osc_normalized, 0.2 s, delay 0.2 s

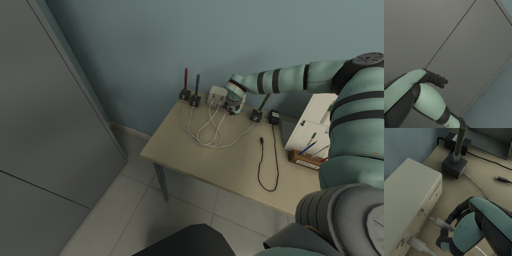R 559 -428 858, 65 8 -75, -59 -57 -57, 3, tips 15 27 91, 16 48 91, 5 37 55. L 434 257 1338, 86 -50 -7, -51 -86 -4, 81, tips 13 10 103, 18 -89 104, 3 -89 105. Base. Head -24 39. Camera 169 -35 1307, 57 -31 -76, -40 -91 8

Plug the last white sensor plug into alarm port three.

[0.017, -0.020, 0.001, 0.000, 0.000, 0.000, 1.00, 0.000, 0.000, 0.000, 0.000, 0.000, 0.000, 0.000, 0.000, 0.000, 0.000, 0.000, 0.000, 0.000, 0.000, 0.000, -1.00, 0.000, 0.000, 0.000, 0.000, 0.000, 0.000, 0.000, 0.000, 0.000, 0.000, 0.000, 0.000, 0.000, 0.000]
